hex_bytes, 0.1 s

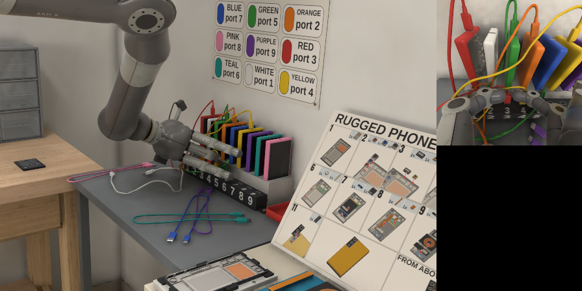R -4 403 1250, 78 44 45, 53 -6 -85, 11, tips 0 -18 157, 30 125 157, 0 16 160, -30 124 157. Base. Camera 473, 1 29 96, 100 -4 0

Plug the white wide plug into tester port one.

800800800800800800EB4800800800800800800800800800800800800800800800
